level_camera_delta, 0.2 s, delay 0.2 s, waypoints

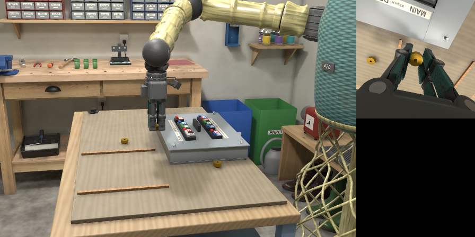R -63 400 1182, 0 100 0, 20 0 -98, 23. Base. Camera 528, 1 31 95, 100 -2 0

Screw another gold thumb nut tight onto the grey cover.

R550500460500434499490 B500500500
